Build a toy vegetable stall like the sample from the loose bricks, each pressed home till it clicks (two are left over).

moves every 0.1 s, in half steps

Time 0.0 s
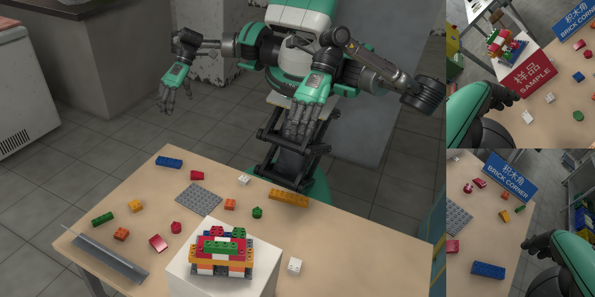C539 R461646492500600500444500417096t515488623i521606624m504606625r487607622l472604602e456630589 L549621427499600500556501583096t515512623i521394624m504394625r487393622l472396602e638614448

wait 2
Li501500500r500511501l500502501
Li502500500m501500500r500542494l502524507
Li502500500m502500500r502563467l506554496
Lr503551448l507561468
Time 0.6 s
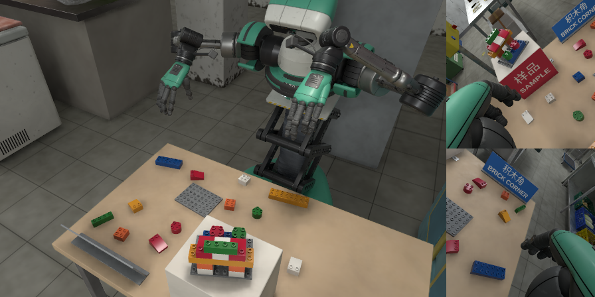C539 R461646492500600500444500417096t515488623i521606624m504606625r487607622l472604602e456630589 L549621427499600500556501583096t515512623i523395624m505394625r488437613l474423609e638614448

Lr502523457l505539455
Ll501510465
Ll500499484
Lr500500498
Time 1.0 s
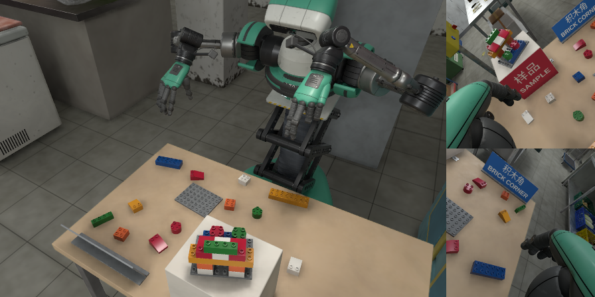C539 R461646492500600500444500417096t515488623i521606624m504606625r487607622l472604602e456630589 L549621427499600500556501583096t515512623i523394624m506394625r490460571l478461563e638614448

Lr500499496l501500497
Ri501500500r500489501l500498501 Lr500500498
Ri502500500m501500500r500458494l502476507 Lr500500498
Ri502500500m502500500r502437467l506446496 Lr500500498
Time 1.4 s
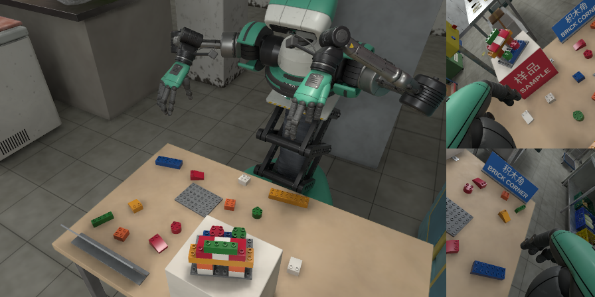C539 R461646492500600500444500417096t515488623i522605624m504606625r487590622l472597605e456630589 L549621427499600500556501583096t515512623i523394624m506394625r490460568l479461560e638614448

Rm502500500r503450447l507439468
Rr502477457l505462455
Rl501489465
Rl500500486
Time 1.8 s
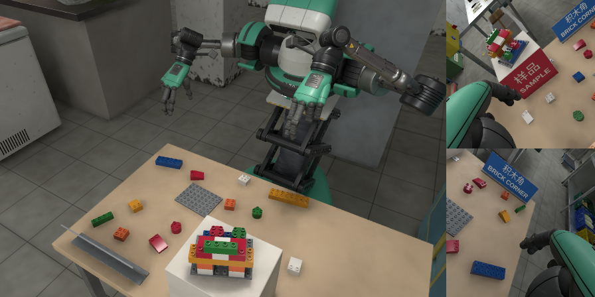C539 R461646492500600500444500417096t515488623i523606624m506606625r490540571l479538566e456630589 L549621427499600500556501583096t515512623i523394624m506394625r490460566l479461560e638614448

Rr500500498l501500497
R501492502r500500498l501500498 L501492502
R501478502r500500498e502496496 L502478503498500501500e492500498
R502462503498500501500r500500498l500500498e507486495 L502462503e486494500
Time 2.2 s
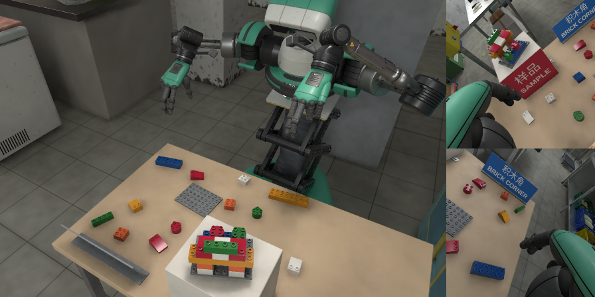C539 R461644492500600500444500417096t515488623i523606624m506606625r490539569l479538562e456630589 L549619427499600499556501583096t515512623i523394624m506394625r490460566l479461560e637614448

R502450503r500500498e509474496 L503450505e486480505
R502446503l500500499e510470493 L503444505e483472507
R501446502r500501499l500501499e510468490 L501444502e484468508
R500454500500500500500r500501499e511466498 L499454498e490466510
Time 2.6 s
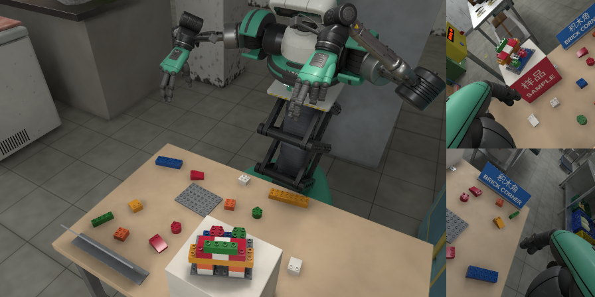C539 R462632493500600499444499417096t515488623i523606624m506606625r490539567l479539560e458623587 L549607428499600499556501583096t515512623i523394624m506394625r490460566l479461560e634609450

R499460498e510466500 L499462498e495466511
R500460500e511466498 L500460500e492468510
R500458500e511466498 L500458500e492468510
R500460500e511468498 L500460500e492468510
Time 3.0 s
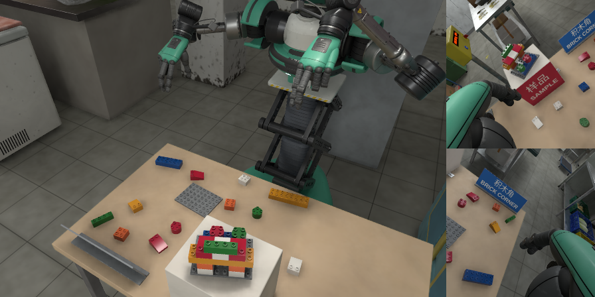C539 R462624493500600499444499417096t515488623i523606624m506606625r490540566l479539560e460616587 L549600428499600499556501583096t515512623i523394624m506394625r490460566l479461560e632601452

R500464500e511470498 L499462498e492468510
R499462498e511470495 L499462498e490470510
R499464498e513472494 L497464499e488474511
R499472498500500500500e512474497 L499472498e492478510
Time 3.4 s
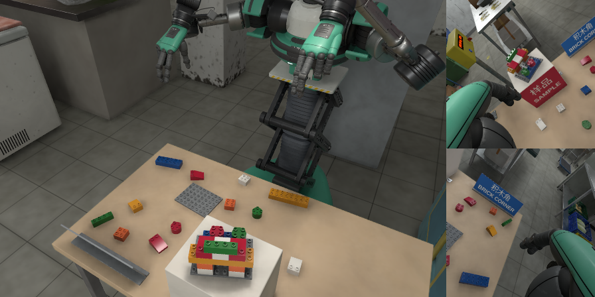C539 R461616492500600499444499417096t515488623i523606624m506606625r490540566l479539560e463610586 L549592427499600500556501583096t515512623i523394624m506394625r490460566l479461560e630595454

R499488498502500499500e509490496 L499488498e490494507
Re505506494 L499500498e489508502
hold
R499498498
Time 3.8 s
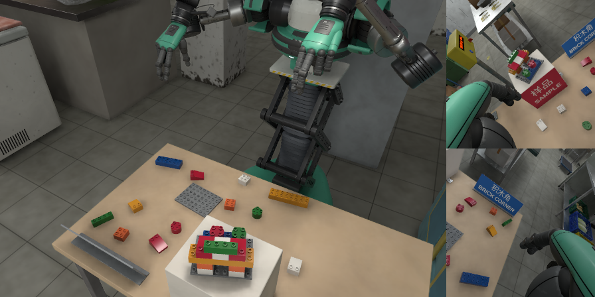C539 R461614492500600500444500417096t515488623i523606624m506606625r490540566l479539560e464609585 L549590427499600500556501583096t515512623i523394624m506394625r490460566l479461560e629595455

hold
hold
B501500500
B504498501
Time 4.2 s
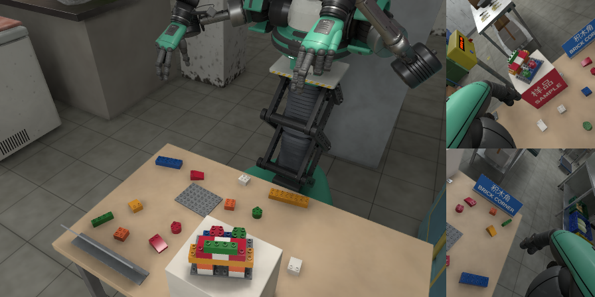C539 R461614492500600500444500417096t515488623i523606624m506606625r490540566l479539560e464609585 L549589427499600499556501583096t515512623i523394624m506394625r490460566l479461560e629595455

B509497502
B514495503
R496502498 L495500496502500499500 B519493504
B523491505
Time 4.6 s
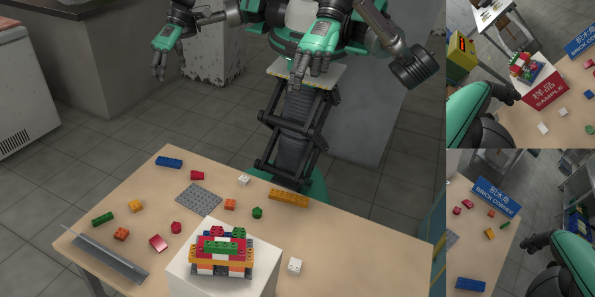C539 R458614488500600500444500417096t515488623i523606624m506606625r490540566l479539560e459609580 L545589423499600500555501583096t515512623i523394624m506394625r490460566l479461560e625595452

B527490505
B530489506
B533488507
B536487507
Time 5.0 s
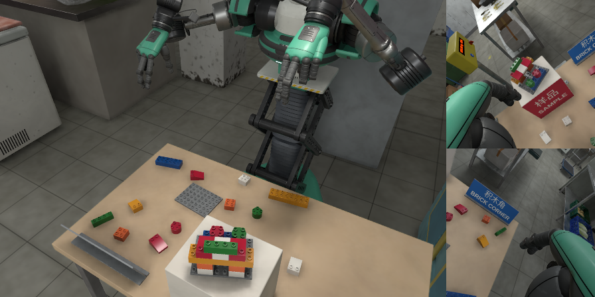C539 R448614478500600500446500416096t515488623i523606624m506606625r490540566l479539560e448609570 L537589415499600500554501584096t515512623i523394624m506394625r490460566l479461560e616595445

B538487507
B539486508
B540486508
B540485508
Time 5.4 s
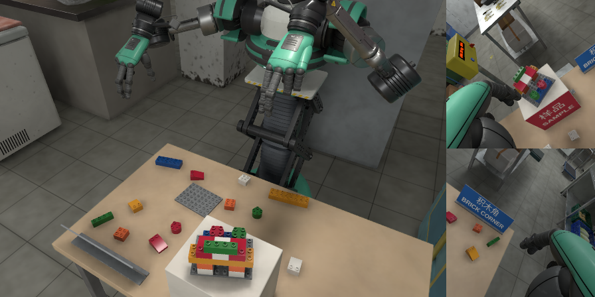C539 R436614464500600500448500415096t515488623i523606624m506606625r490540566l479539560e434609557 L526589403499600500552500585096t515512623i523394624m506394625r490460566l479461560e605595435

B540486508
B539486508
B537487508
B535487507
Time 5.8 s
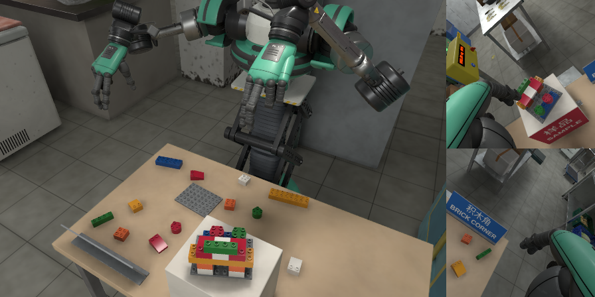C539 R425614451500600500450500414096t515488623i523606624m506606625r490540566l479539560e420609543 L517589392499600500550500586096t515512623i523394624m506394625r490460566l479461560e594595425

B533488507
B529489506
B525491505
B521493504
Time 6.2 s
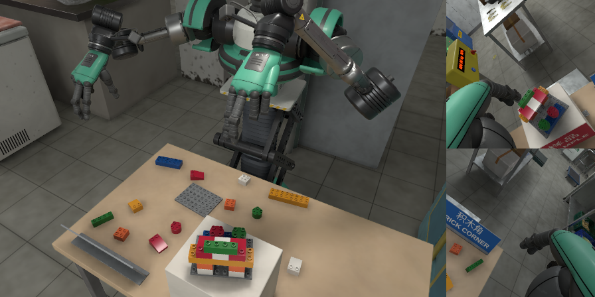C539 R416614440500600500451500413096t515488623i523606624m506606625r490540566l479539560e410609532 L509589383499600500549500587096t515512623i523394624m506394625r490460566l479461560e585595417

B517494504
B513495503
B508497501
hold
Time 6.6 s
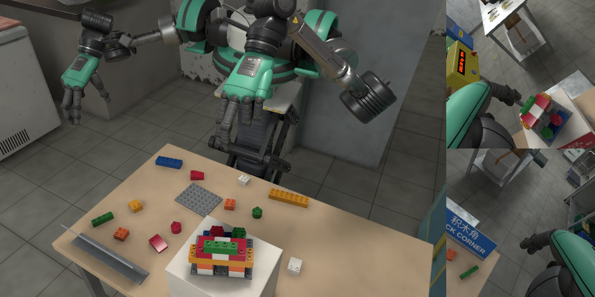C539 R411614434500600500452500412096t515488623i523606624m506606625r490540566l479539560e405609527 L505589377499600500548500588096t515512623i523394624m506394625r490460566l479461560e582595413

hold
hold
hold
hold
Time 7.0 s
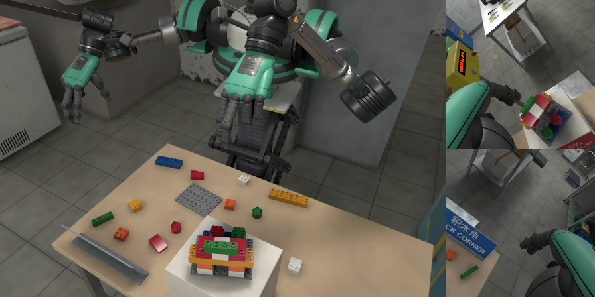C539 R412614434500600500452500412096t515488623i523606624m506606625r490540566l479539560e405609527 L505589378499600500548501588096t515512623i523394624m506394625r490460566l479461560e582595413

R502502499500498500500i500498501 L497502499i501502501
R518512504500492500500t500506501i500491501m500494500 L503514501t500494501i501509501m500506500
R542526509500484500500t500511501i500486501m500488500 L507532505t500489501i500514501m500512500
R569542514500474500500t500511501i501488500m500488500 L511556508500502500500t500489501i500512500m500512500
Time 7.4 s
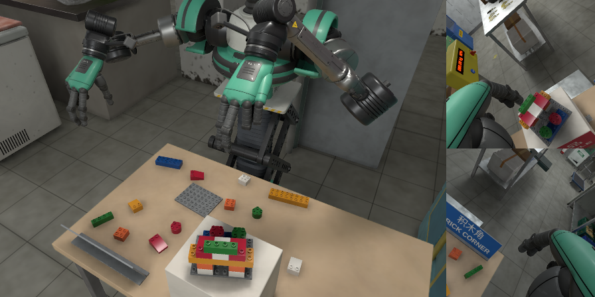C539 R416617435500600500457500410089t515494624i523596626m506600625r490540566l479539560e405610528 L505593378499600500548500588089t515506624i524404626m506400625r490460566l479461560e583597414

R591556516500466500500t500512500i501490500m500488500 L514574508t500488500i500510500m500512500
R601564518500460500500t500512500i500489500m500488500 L516588509500502500500t500487500i500511500m500512500
R605568520500458500500t500512500i500488500m500488500 L516594509500502500500t500488500i500512500m500512500
R605568520499458498500t500512500i500491500m500488500 L517598511500504500500t500488500i500509500m500512500
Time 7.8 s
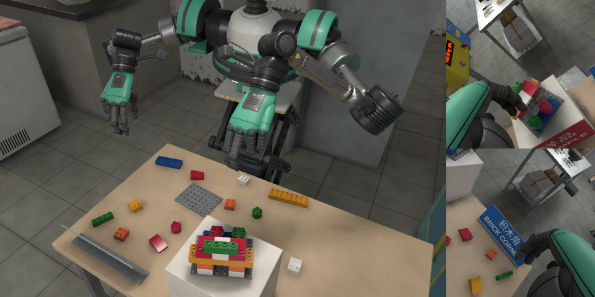C539 R436630438499600500484500401059t515509624i524582626m506585625r490540566l479539560e406616533 L508610380499600500549501587059t515491624i524418626m506416625r490460566l479461560e592607416

R606566519499460498500t500511499i500497499m500495499r500500499l500500499 L517598511t500489499i500504499m500505499l500500499
R606566519502460499500t500499500i500498500m500499500l501500500 L517596511502502499500t500501500i500502500m500501500l500500499e550528525
R606566519502458499500t500501500m500498500 L516596509502502499500t500499500m500502500l500500501
R604568518499458498500t501511499i499493500m500493499r500500499l500500499 L516598509t501489499i499507500m500507499r500500499l500500499
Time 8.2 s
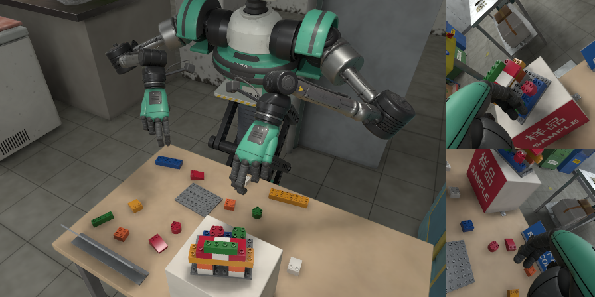C539 R459645442499600501514501401049t515514624i524577625m506579625r490540566l479539560e409623532 L512631382500600500551500586048t515485624i524423625m506421625r490460566l479461559e603613422

R604566518499458498500t500502500i500499500m500498500r500500501l500499500 L515598510500502500500t500498500i500501500m500502500r500499500l500500501
R605566520500460500500t500499500i500501500 L515598510500504500500i500499500
R605566520500460500500r500500501l500500501e527538474 L514598508r500500501
R604568518499458498500e529538475 L513596507500502500500
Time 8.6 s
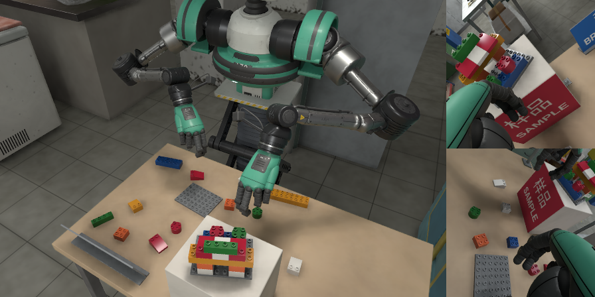C539 R481659446499600500543501410044t515517624i524576625m506577625r490540567l479539560e414632528 L515652384500600500553500585044t515482624i524424625m506423625r490459566l478461560e610618427

R604568518499458498500e534540470 L513596507500502500500
R605568520500460500500 L510598506500502500500
R604566518500460500500 L509598504500502500500
R598566517499460498500 L504590503
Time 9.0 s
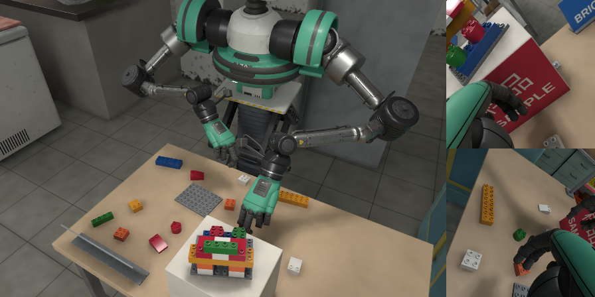C539 R500672450499600500565501424045t515517624i524576625m506577625r490540567l478539560e423641521 L517671385500600500554500584045t515483624i524424625m506423625r490460566l478461560e613623432

R588566515499464498500 L503580501500502500500
R559558511499474498500 L501558502
R528546505499484498500 L501538502
R508526502 L500518500
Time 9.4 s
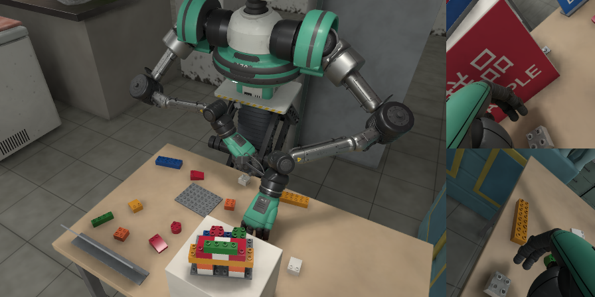C539 R516686453500600500581500442045t515517624i524576625m506577625r490540567l478539560e430646517 L518687385501600500555499584045t515483624i524424625m506423625r490460566l478461560e612627433

R501508502500498500500
hold
hold
R499516503500504500500
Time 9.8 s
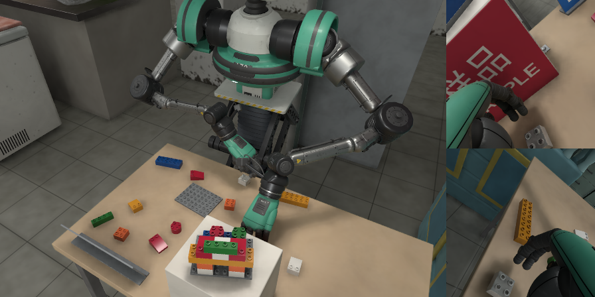C539 R516687453500600500582500443045t515517624i524576625m506577625r490540567l478539560e430646517 L518687385500600500555500584045t515483624i524424625m506423625r490460566l478461560e612628434

R498530505500508500500
R498536505
R498532501500504500500t500503500i500497500m500497500
R500524500t500509500i500491500m500492500
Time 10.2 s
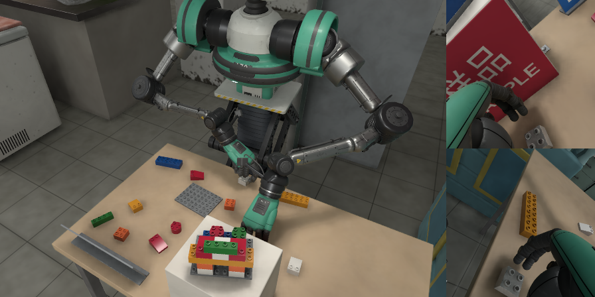C539 R516694453500600500580500440044t515517624i524576625m506576625r490540567l478539560e431648520 L518687385500600500555500584045t515483624i524424625m506423625r490460566l478461560e612628434

R502514499t500512500i500489500m500488500
R502508499t501511499i500495499m500496499r500500499l501500499
Rt500498500i500498500m500499500
Rt501514496i499492498m500493497r500500498
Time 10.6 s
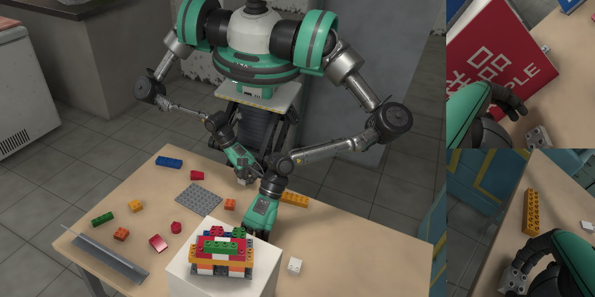C539 R516696453500600500580500439029t515524624i524568625m506569625r490540566l479539559e431649520 L518687385500600500555500584045t515483624i524424625m506423625r490460566l478461560e612628434

Rt503529490i498484496m500484495r500500497l500500498
Rt505542481i497478492m499479491r500500497l500500497
Rr500500497
R498498501t505541481i497478492m499480491r500500497l501501498
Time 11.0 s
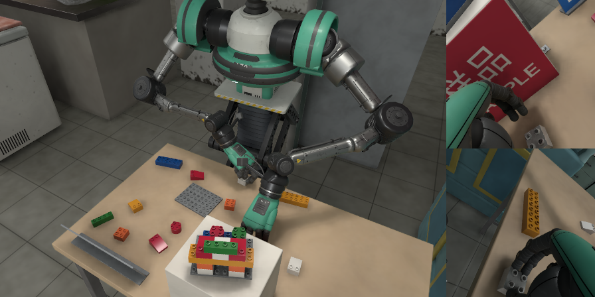C539 R516696453500600500580500439024t515528623i523566625m506567625r490540562l479539556e431649520 L518687385500600500555500584045t515483624i524424625m506423625r490460566l478461560e612628434

R495482498t505539482r500500497l501501498
R487464489t504534485i498481493m500483493r500500497l501501498
R462460464t504529487i499487495m499485494r500500497l500500498
R435464440
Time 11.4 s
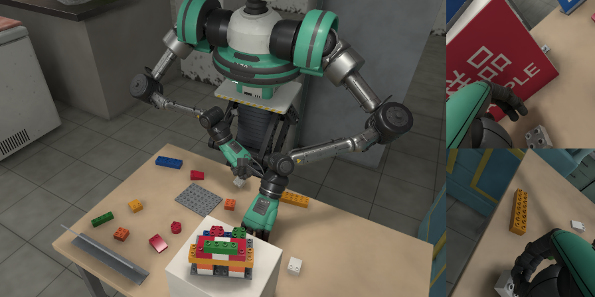C539 R511689448500600500580500439000t516548617i522555622m506554620r490540559l479540554e429646518 L518687385500600500555500584045t515483624i524424625m506423625r490460566l478461560e612628434

R417476427500502500500t503517492i499489496m499491497r500501498l500501498
R411484421t503517492i499487496m499491497
R428488435499502498500t499488507i502504503m501504505r500500508l500499507
R463494466t499490507i501503503m501504505
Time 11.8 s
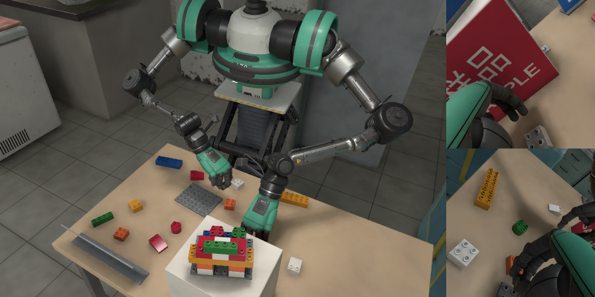C539 R495686434501600500579499438000t516544621i524556624m505553623r490540562l479540556e424640515 L518687385500600500555500584045t515483624i524424625m506423625r490460566l478461560e612628434

Rt499493505i500501502m501502504
Rt500501502i500497501m500497501
Rt500501500i500499500m500501500
R513498511500502500500t500491500i500506500m500508500
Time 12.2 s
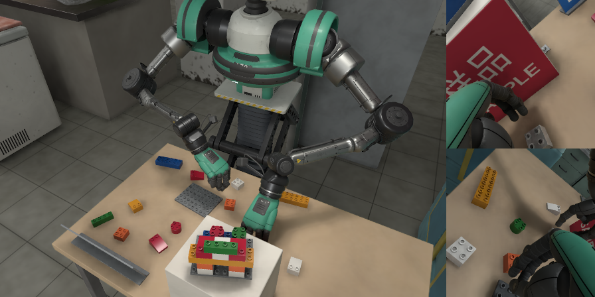C539 R495686434501600500579499438000t515541624i524555626m506553625r490540566l479539560e424640514 L518687385500600500555500584045t515483624i524424625m506423625r490460566l478461560e612628434

R531496528500506500500t500485500i500513500m500515500
R556494552500512500500t500481500i500517500m500517500
R574494569501516502500t500484500i500515500m500515500
R565506560501514502500
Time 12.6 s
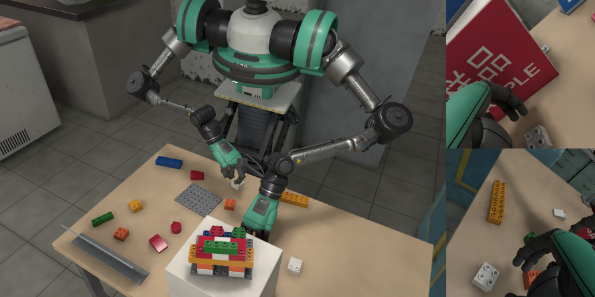C539 R507685445500600500573500431039t515520624i524574626m506574625r490540566l479539560e426643517 L518687385500600500555500584045t515483624i524424625m506423625r490460566l478461560e612628434

R541522537500510500500
R518524515
R505512504
hold
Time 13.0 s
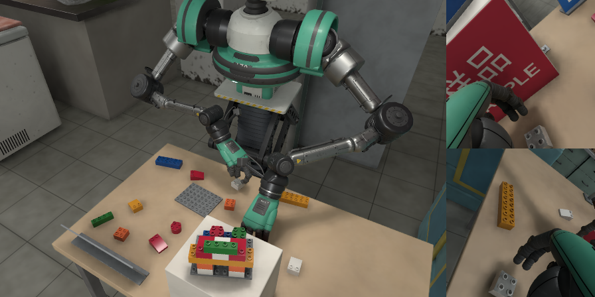C539 R511689448500600500571500429044t515517624i524576626m506576625r490540566l479539560e429647520 L518687385500600500555500584045t515483624i524424625m506423625r490460566l478461560e612628434

hold
R499510503
R499522503
R499530503
R500528500t500504500i500497500m500497500
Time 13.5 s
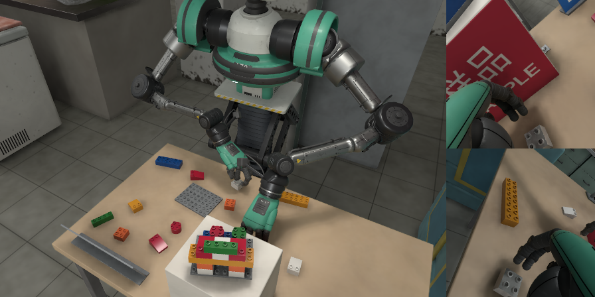C539 R511693449500600500571500429044t515517624i524576626m506577625r490540566l479539560e430648521 L518687385500600500555500584045t515483624i524424625m506423625r490460566l478461560e612628434

R500522500t500510500i500491500m500492500
R500514500t500503500i500497500m500497500
R500508500t501513498i500494499m500495499r500500499l500500499
Rt500501500i500497500m500498500r500501500l501500500
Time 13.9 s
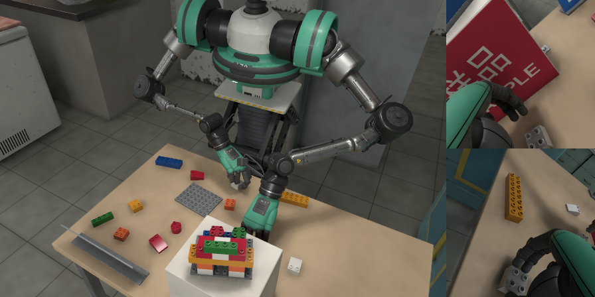C539 R511696449500600500571500429031t515525624i524570625m506571625r490540566l478539560e430648522 L518687385500600500555500584045t515483624i524424625m506423625r490460566l478461560e612628434

Rt500503500i500495500m500495500
Rt501511497i499494498m500494498r500500499l500500499
Rt503529490i498487496m500488495r500500497l500500497
Rt505542480i498481493m499482491
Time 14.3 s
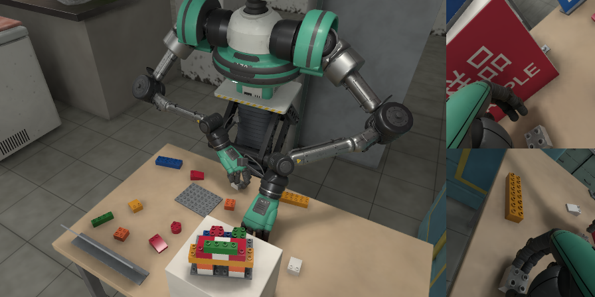C539 R511697449500600500571500429026t515527624i523568625m506569625r490540564l479539558e430648522 L518687385500600500555500584045t515483624i524424625m506423625r490460566l478461560e612628434

R500496500i498480493r500500497l501500497
R495476496t505541481i497478493m499480492r500500497
R485458485l501501498
R455456459500494500500t505540480r500500497l500500498
